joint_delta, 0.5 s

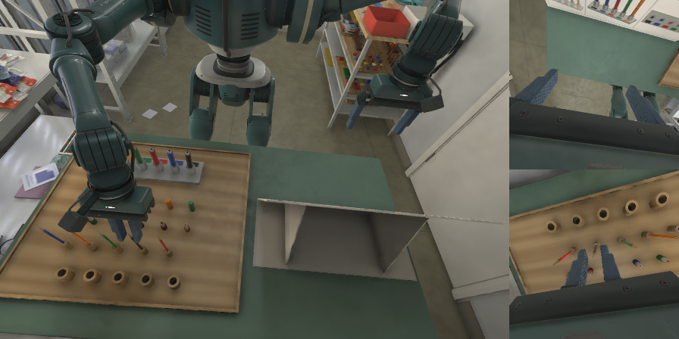R joints 89 14 -97 48 -96 71 -144, 673 -131 921, 29 0 -96, 1 -100 1, 22. L joints -18 117 18 107 114 -81 24, 393 396 1043, 0 0 -100, 0 -100 0, 110. Torso joints 380. Base. Camera 842 98 1420, -60 3 -80, -7 99 9

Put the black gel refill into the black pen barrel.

R493499498499497492501478 B500500500
